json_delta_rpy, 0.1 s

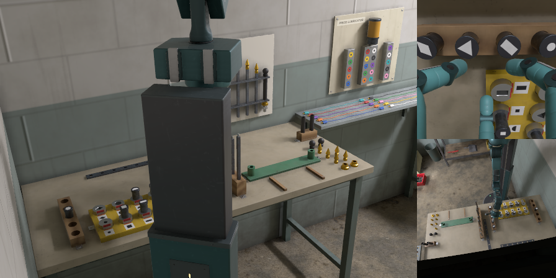R 482 226 116, 0 -2 -100, -98 -18 0, 54, tips 0 -35 152, 30 17 152, -31 18 152. Base. Camera -1087 -334 990, 87 25 -42, 26 -96 -3

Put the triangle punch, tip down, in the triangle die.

{"arm": {"position": {"x": 10.7, "y": -1.0, "z": -4.9}, "rotation": {"roll": 0.3, "pitch": 0.3, "yaw": 0.2}, "grip": 0.37}}
